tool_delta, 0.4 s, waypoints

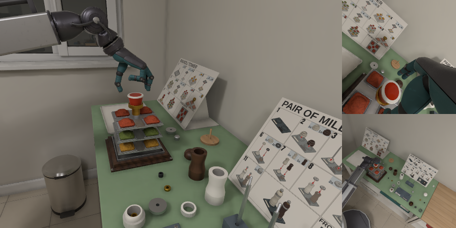R -116 203 684, -1 100 1, 94 0 35, 77, tips 15 1 122, 23 94 122, 6 94 123, -9 31 78, -19 32 70. Base. Camera 452, 2 40 92, 100 -4 0

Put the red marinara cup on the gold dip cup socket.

R493442439500498499502t500499500i500501500m500501500r500500500l501500500 B500500499
